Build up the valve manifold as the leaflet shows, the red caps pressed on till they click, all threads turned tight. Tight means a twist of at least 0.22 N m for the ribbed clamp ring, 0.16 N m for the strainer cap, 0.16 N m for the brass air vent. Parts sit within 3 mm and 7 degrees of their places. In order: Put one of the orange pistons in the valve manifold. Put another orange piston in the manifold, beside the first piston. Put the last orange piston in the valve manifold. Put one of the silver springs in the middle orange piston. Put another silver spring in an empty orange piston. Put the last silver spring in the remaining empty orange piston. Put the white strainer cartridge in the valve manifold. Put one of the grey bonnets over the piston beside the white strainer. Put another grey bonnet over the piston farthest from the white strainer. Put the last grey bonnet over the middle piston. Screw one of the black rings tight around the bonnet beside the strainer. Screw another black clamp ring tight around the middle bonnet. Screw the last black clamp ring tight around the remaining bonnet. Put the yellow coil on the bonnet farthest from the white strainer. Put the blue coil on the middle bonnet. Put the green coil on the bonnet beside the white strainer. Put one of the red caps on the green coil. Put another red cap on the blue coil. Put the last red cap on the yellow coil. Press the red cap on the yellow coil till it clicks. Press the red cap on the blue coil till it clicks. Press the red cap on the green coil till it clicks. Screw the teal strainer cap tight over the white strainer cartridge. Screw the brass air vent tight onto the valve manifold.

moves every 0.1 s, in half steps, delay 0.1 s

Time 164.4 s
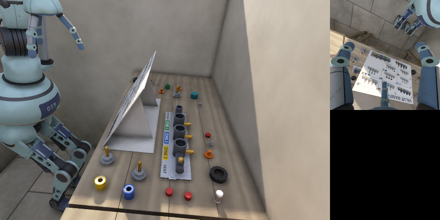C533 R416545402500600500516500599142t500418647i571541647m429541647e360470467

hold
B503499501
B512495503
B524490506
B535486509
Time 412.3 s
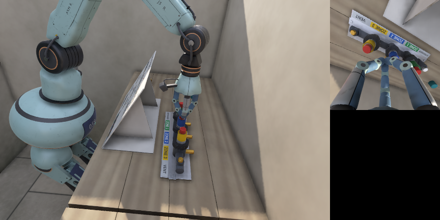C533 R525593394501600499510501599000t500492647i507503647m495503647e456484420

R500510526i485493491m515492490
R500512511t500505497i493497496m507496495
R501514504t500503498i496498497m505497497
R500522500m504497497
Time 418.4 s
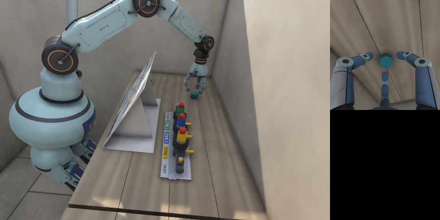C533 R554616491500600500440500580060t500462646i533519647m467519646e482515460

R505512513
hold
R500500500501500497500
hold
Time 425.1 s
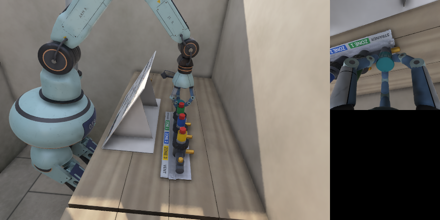C533 R528610441500600500581500558035t500475646i523512646m478513645e464488436

R502500499500608500500
R502500499500608500500
R502500499499608498500
R502500499499610498500
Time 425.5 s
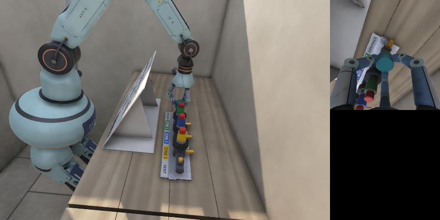C533 R528610441500600500598500481035t500474646i522512645m478512645e464489436

R502500499500608500500
R502500499500608500500
R502500499500608500500
R502500499500608500500
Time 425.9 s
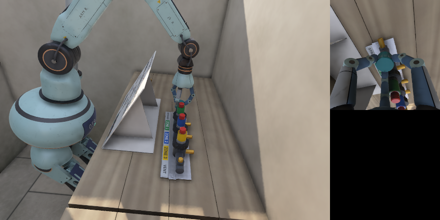C533 R528611441500600500554500416035t500474646i522512645m477512645e464489436

R502500499500606500500
R502500499498610501500
R500500500498608501500
R500500500499608498500
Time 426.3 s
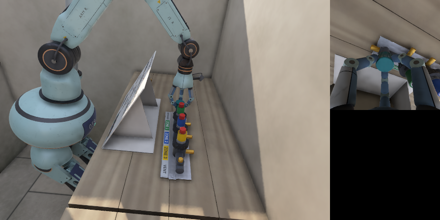C533 R528611441500600500476500403035t500474646i522513645m477512646e464489436

R502500499499606498500
R502500499500594500500
R502500499500576500500
R502500499500546500500
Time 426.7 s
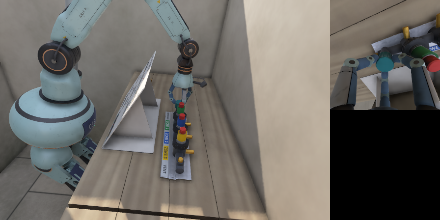C533 R528611441501600500415500447035t500475646i522513645m477512646e464489436

hold
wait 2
Rt500509496i489493495m512494495
Rt500499500i499500500m501500500
R502500499500496500500t500498500i502501500m498501500
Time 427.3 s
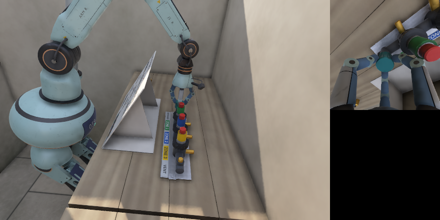C533 R528611441501600500406500465036t500475646i522513645m477513646e464489436

R500498500500492500500t500496500i503502500m497502500
R500492500500478500500i503501500
R500484500500458500500
R500486500500428500500t500498500i502501500m499501500
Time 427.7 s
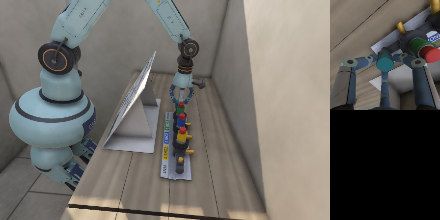C533 R528610441501600500409501458043t500471646i525515646m474515646e464488436

R500494500500404500500i502501500m499501500
R500500500500392500500t500498501i502501501
R500500500500390500500m499501501
R500500500500390500500
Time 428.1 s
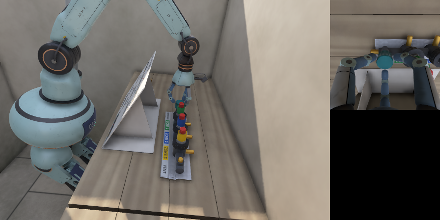C533 R528608441500600500454500411046t500469646i527516646m473515646e463488436

R500500500500390500500i501500500
R500500500500388500500
R500500500500388500500
R500500500500390500500
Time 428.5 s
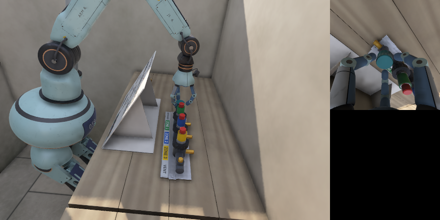C533 R528608441500600500534500406049t500468647i528516647m472516647e463488436

R500500500500392500500
R500500500500390500500
R500500500500390500500
R500500500500388500500
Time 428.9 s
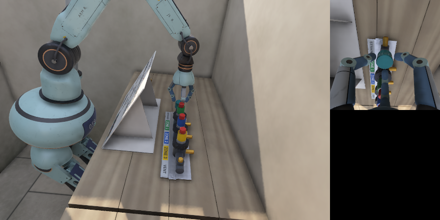C533 R528608441501600500592499461049t500468647i528516647m472516647e463488436

R500500500500390500500
R500500500500390500500
R500500500500388500500
R500500500500390500500
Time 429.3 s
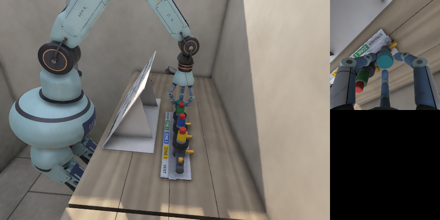C533 R528608441501600500591499542049t500468647i528516647m472516647e463487436

R500500500498390501500
R500500500498390501500
R501502502500392500500
R500508500500404500500
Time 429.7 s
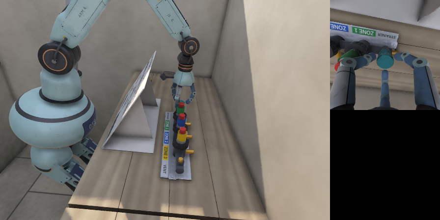C533 R528608441500600500530500595049t500468647i528516647m472516647e463488436

R500514500500422500500
R500512500500454500500
hold
R500500500500498500500
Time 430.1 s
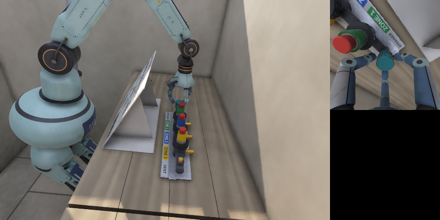C533 R528610442500600500474500597049t500468647i528516647m472516647e464488436

R500500500
Rt500506500i496498500m505497500
hold
Rt500506500i496498500m505497500
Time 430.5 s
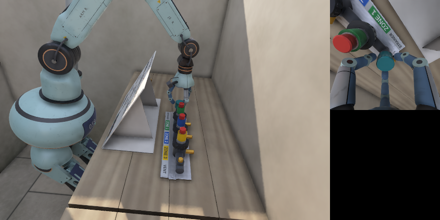C533 R528610441500600500473500596045t500471647i527516647m474515647e464489436

Ri496497500m503498500
Rt500507497i492495497m509495496
Rt500514494i483490492m518490491
R500500500500504500500t500518492i478487489m522487488
R500500500500526500500t500518492
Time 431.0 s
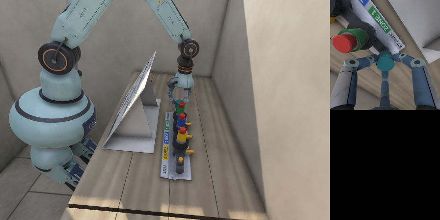C533 R528611441500600500474500597037t500474646i524514646m478513646e464489436

R500498500500552500500t500518492i477487488m522487488
R500498500500578500500
R500498500500598500500t500519492m523487488
R500498500500606500500
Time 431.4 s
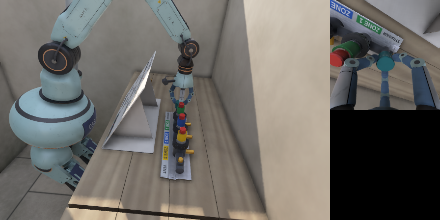C533 R528611441500600500519500598036t500475646i524513646m478512646e464489436

R500498500500610500500
R499498503500610500500
R501498502500610500500
R501498502500610500500
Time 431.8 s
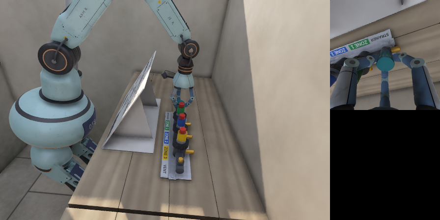C533 R528611441500600500584500554036t500475646i524513646m478512646e464489436

R501498502500610500500
R501500502499610498500m522489488
R501500502499610498500
R503498501500608500500
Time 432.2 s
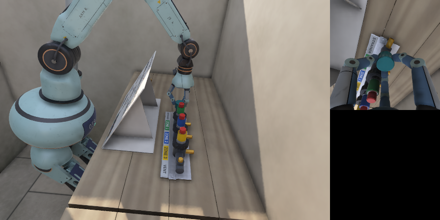C533 R528611441500600500597500474036t500475646i524513646m478512646e464489436

R503498501500608500500
R503498501500612500500
R503498501499610498500
R504498500499608498500
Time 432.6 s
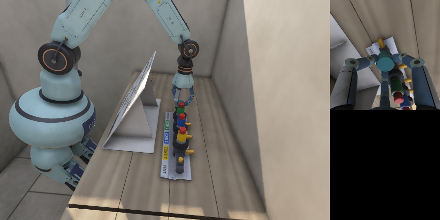C533 R527611441500600500547500412036t500475646i524513646m478512646e464489436

R504498500499610498500
R504498500500612500500
R504498499500610500500
R504498499500610500500
